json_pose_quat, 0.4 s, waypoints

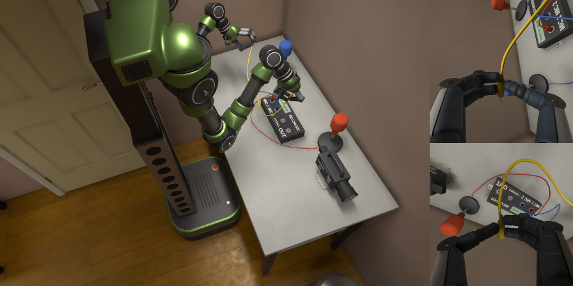R 470 -118 1141, 16 6 -99, -56 83 -4, 5, tips 0 -12 128, 12 10 131, -12 10 131. L 461 246 1135, 74 -57 -35, -31 18 -93, 4, tips 0 11 128, 12 -10 130, -12 -11 130. Base. Camera 26 -808 2134, 8 51 -85, 95 -30 -9
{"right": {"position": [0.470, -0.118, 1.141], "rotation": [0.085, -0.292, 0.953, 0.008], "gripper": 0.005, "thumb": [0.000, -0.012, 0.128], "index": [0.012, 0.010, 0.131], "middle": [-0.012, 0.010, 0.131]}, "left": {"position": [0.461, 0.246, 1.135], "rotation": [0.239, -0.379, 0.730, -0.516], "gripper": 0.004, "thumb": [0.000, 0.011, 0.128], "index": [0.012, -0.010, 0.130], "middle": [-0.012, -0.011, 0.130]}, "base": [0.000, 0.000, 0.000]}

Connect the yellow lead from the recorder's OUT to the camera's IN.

{"right": {"position": [0.448, -0.225, 1.114], "rotation": [0.057, -0.214, 0.975, -0.004], "gripper": 0.000, "thumb": [0.000, -0.005, 0.124], "index": [0.012, 0.005, 0.127], "middle": [-0.012, 0.003, 0.127]}, "left": {"position": [0.450, 0.147, 1.130], "rotation": [0.144, -0.437, 0.642, -0.613], "gripper": 0.000, "thumb": [0.000, 0.005, 0.124], "index": [0.012, -0.005, 0.127], "middle": [-0.012, -0.003, 0.126]}, "base": [-0.001, 0.000, 0.000]}
